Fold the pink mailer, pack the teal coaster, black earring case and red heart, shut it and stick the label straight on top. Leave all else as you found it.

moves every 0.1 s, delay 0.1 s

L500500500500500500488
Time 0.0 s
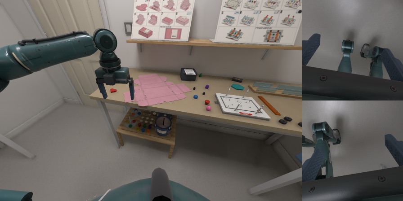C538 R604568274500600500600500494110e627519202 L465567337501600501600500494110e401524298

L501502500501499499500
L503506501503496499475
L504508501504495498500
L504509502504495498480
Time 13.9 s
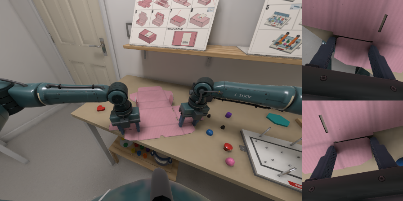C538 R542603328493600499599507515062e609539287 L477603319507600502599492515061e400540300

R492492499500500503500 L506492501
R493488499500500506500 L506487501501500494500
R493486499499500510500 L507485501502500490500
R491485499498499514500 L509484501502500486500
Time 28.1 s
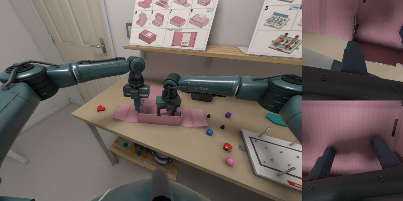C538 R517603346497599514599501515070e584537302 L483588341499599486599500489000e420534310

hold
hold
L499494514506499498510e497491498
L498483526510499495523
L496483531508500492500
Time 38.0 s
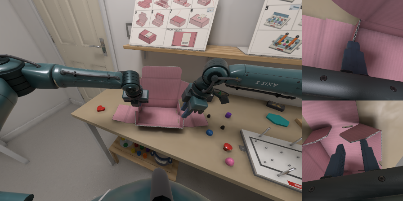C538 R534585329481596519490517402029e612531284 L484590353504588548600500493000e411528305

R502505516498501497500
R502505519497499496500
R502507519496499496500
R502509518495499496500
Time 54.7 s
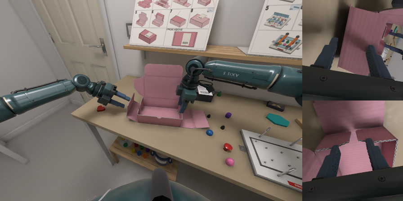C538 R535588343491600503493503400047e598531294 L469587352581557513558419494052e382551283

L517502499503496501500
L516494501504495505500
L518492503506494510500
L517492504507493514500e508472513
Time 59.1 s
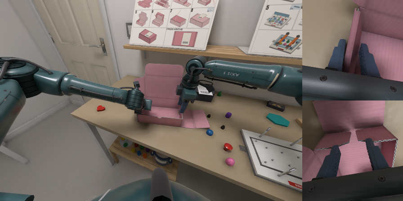C538 R535588343491600503493503400047e598531294 L488596355504574567599506487026e416529307

L497503501499500503490
L496503501499499501490
L496503501499499502490
L496502501499499502490
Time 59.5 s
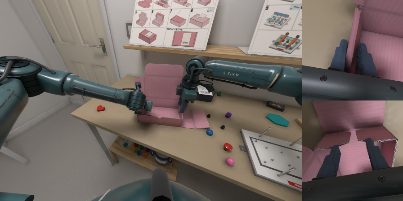C538 R535588343491600503494503400047e598531294 L488596355502573568599509487020e416529308

L496502501499499502490
L496502501499498503492
L497502501499498503493
hold
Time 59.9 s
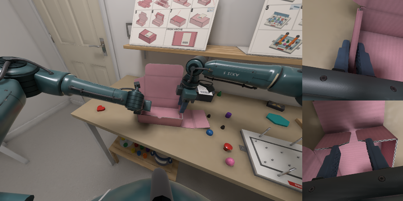C538 R535588343491600503494503400047e598531294 L487596355503573568599509486012e415529307

hold
L498507501499498502500
L498512501499498501500
L498517501499498501500e505506503
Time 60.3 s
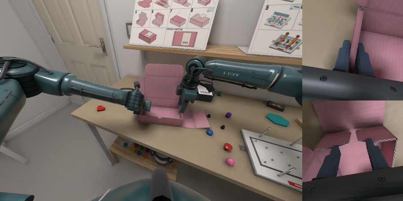C538 R535588343491600503494503400047e598531294 L487596356503573568599508486012e415530307

L498521501e508507504
L496521501499498506500e511506505
L494517501500498509500e512503505
hold
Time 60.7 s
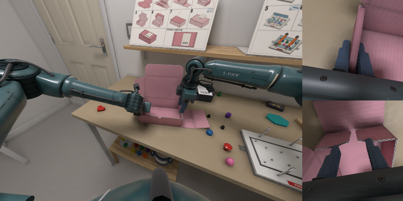C538 R535588343491600503493503400046e598531294 L487598356504573568599507486012e415531308

L495515501499497506510
L495515501499497505494
L496513501500498504505
R500507499 L498512501
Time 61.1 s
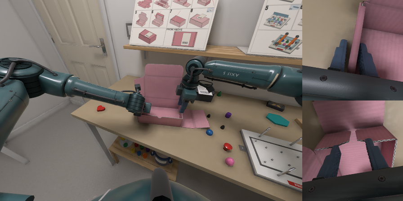C538 R535588343491600503493503400046e598531294 L486599356500574567598512487021e417530308

hold
hold
L498511502502499502510
L497511502502499504500
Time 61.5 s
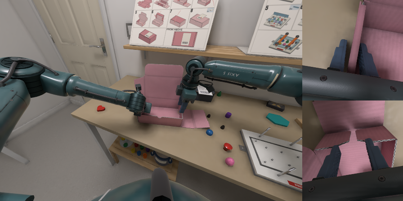C538 R535588343491600503493503400046e598531294 L486599356498575567598514487026e418530309

L496510502503499506500
L497510502504500505500
hold
hold
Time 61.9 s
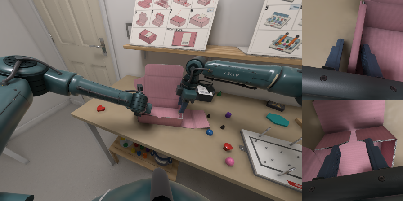C538 R535588343491600503493503400046e598531294 L485599356494574567597520487032e420529309

R507494495498498500493
R516482492498495500479
R523482491501486501500
R526492489502477500482
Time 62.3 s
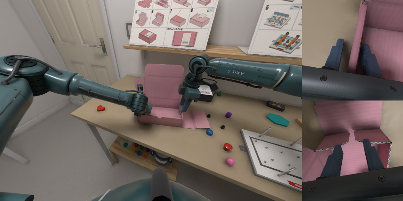C538 R538584341491600502497502400033e601530292 L485599355493574567597520487032e420529309

R527499491503471500500
R525503494503468500493 L499510502502499499486
R523506497503467500500 L501509501501499495500
R523507498503467500492 L504508501501500489475
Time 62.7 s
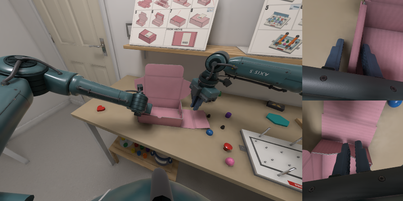C538 R550583337490599503536507407008e611531285 L485599355494574567597520487031e420529309

R523508499503466500500 L505506501501500487500
R523508500503466500500e512504487 L505504501501499487500
R523510500503466500500 L503504501502500492500
R524511500504466500500
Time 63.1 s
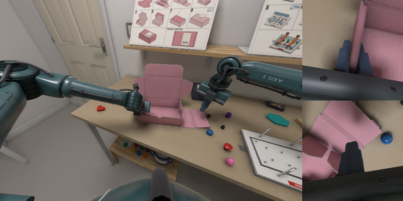C538 R561586336488599503581511442000e618535277 L487599355508576565599500488009e413532306

R525513501504466500500
R523513501503469500500 L501505501503500500497
R514508501502481500500 L501505501503500500497
R505503501501493500500 L501505501502500500497
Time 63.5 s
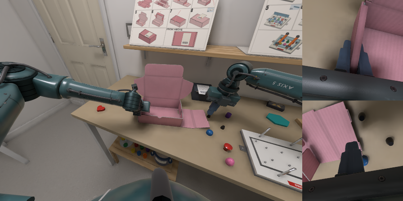C538 R571591337486599502598514485000e621538273 L487599355508575565599500487009e413532307

L501505501502500500497
L501505501502500499497
L501505501503500499497
L501505501503500500497
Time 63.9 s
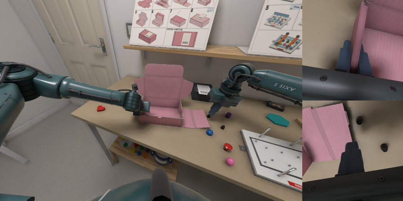C538 R571591337486599503598514488000e621538273 L487599355508576565599500487009e412532306

hold
L501505501502500500497
hold
L501505501502500499497
L501505501502499499497
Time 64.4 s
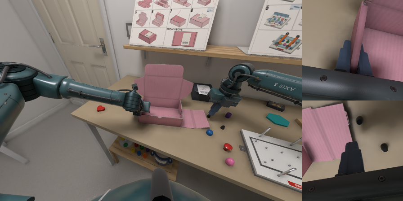C538 R571591337486599503598514488000e621538273 L487599355508576565599500487009e413532307

L501505501502499500497
L501505501503500500500
hold
hold
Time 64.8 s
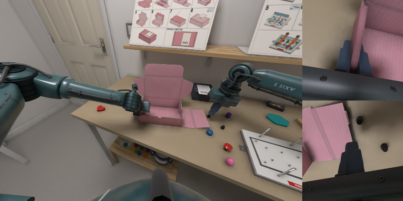C538 R571591337486599503598514488000e621538273 L487599355508575565599500487009e413532307

L501505501502500500497
L501505501502500500497
hold
R500501501
L501505501502500499497
L501505501502500499497
L501505501502500500497
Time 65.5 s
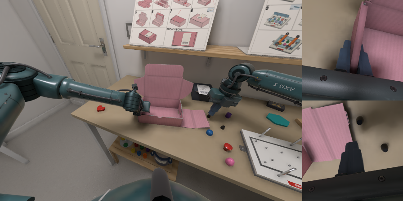C538 R571591337486599503598514488000e621538273 L487599355508576565599500487009e412532306

L501505501503500500497
R503508500 L501505501503500499497
R508522500499499500500 L501505501e503501501
R510529499
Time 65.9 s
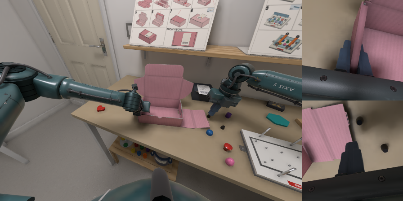C538 R572592337486599503598514488000e621539273 L487599355508575565599500487009e413532307

R506527499
R499518501
R493508502 L501505501502499500497
R491499502501500502500 L501505501502499500497
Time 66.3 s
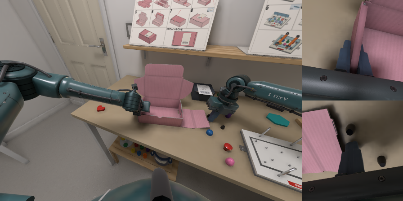C538 R574603337486599502598514488000e622543273 L487599355509575565599500487009e413531306

R493492501501500504500
R494487501502500506500
R492484501505500508500
R490480502508501509512e508495486
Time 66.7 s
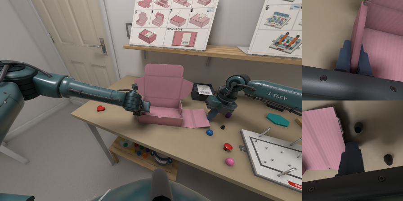C538 R571600337481598503598519488000e622543272 L487599355508576565599500487009e413531307

R491478501509502508500e510494483
R489476502510503508524
R485476502509503507500
R481479503509503506518
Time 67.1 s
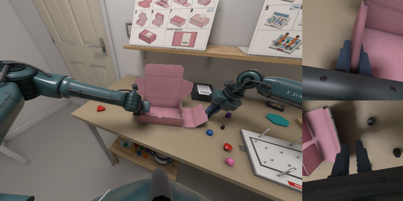C538 R566589338468593519593534489022e626541265 L487599355508576565599500487009e413531307

R479483504509503504500
R475487504509503503514
R472490505509503502500
R470495507508504501510
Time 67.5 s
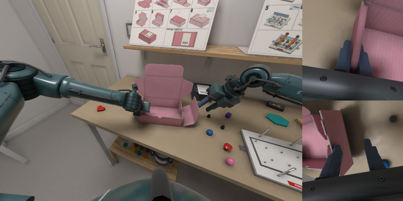C538 R558582339464588531591540490044e626540265 L487599355508576565599500487009e413531307

R469498512508504500500
R469504515508503499504e486496522
R470509515507503499500e486499522
R473514515507504498500
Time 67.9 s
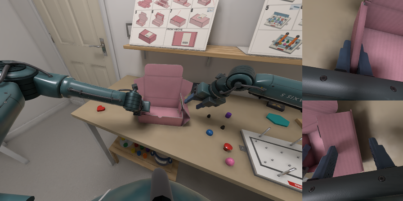C538 R544580342466583544590542490058e622538272 L487599355507576565599500488009e413531307

R476519514507504496500 L502505501503501499497
R482520513508504492496
R490517513508504487500
R497515510508504483492
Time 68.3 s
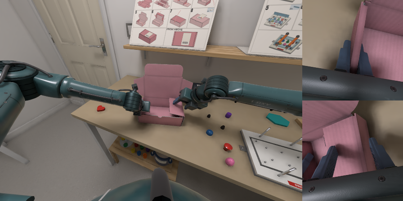C538 R533588348475579556593536490054e612541284 L487599355507576565599500489009e413531307

R502516505508503481500 L502505501502501499497
R502513501505502485500 L502505501502501499497
R501507500502501493500 L502505500502501500497
L502505500502501500497
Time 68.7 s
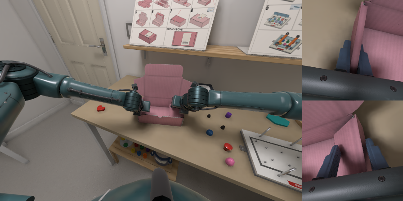C538 R533593350495577564598516489046e606541290 L487599355508576565599500488009e413531307

L502505500502501499497
hold
R501505501500500495495
R502511501502500488500 L502505501502501500497
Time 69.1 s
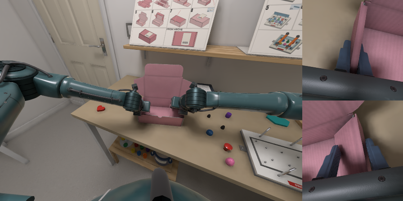C538 R533594350498576565599513489046e605541291 L487599355508576565599500488009e413531307

R503512500502500484490 L501505501502501499497
R507508499500501483500
R508504499498501486485
R509502500
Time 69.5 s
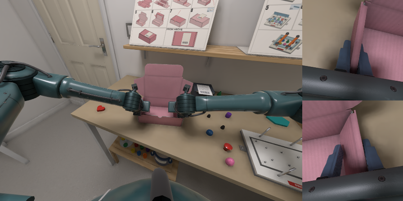C538 R535597350515574566599491488031e598540295 L487599355508576565599500488009e413531307

R507501500499500498490
R508501500499501498490 L501505500
R506501501499501498490
R505501501499501498490 L500505500502499500497
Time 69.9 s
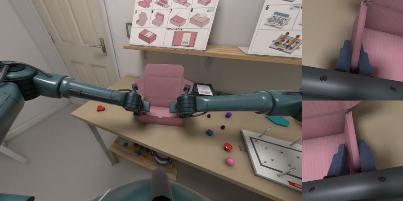C538 R537597349514573566599491489019e600540294 L487599355509576565599499487009e413532307

R504501501499501497491 L500505500502500500497
R503501501499501497492 L500505500502500500500
R502501501499501498500 L500505500502500500497
L500505500502500500497
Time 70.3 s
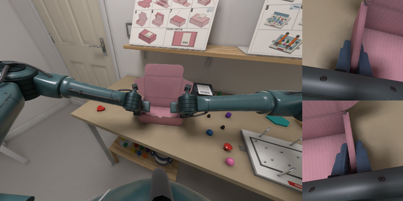C538 R537597349514573566599491490013e601540294 L487599355508576565599500488009e413532307

L500505500502500500497
L500505500502500500497
L500505500502500500497
R502504501499501498500 L500505500502500500497
R501509501499501500500 L500505500502500500497
R502514501 L500505500502500500505
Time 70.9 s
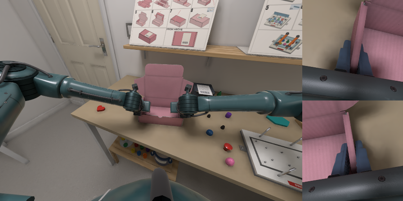C538 R537597350513574567599492490012e601540293 L487599355508576565599500488009e413532307

R502520500
R503521500499502496500 L500505500502500500515
R505519500497501493500
R505517499496501492500
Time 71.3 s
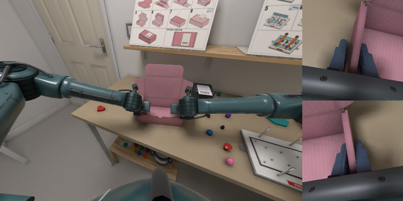C538 R537598350513572568599493489013e601541294 L487599356508575565599500488025e413532307

R505516499497502493500
R505516500497502495509
R505517500
R505515500498502496510
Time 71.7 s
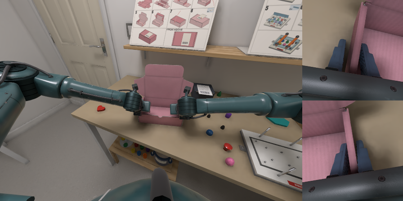C538 R538599350515573566599488490016e600541294 L487599356508575565599500488025e413532307

R504514500499502497506
hold
hold
R504512501502501496510
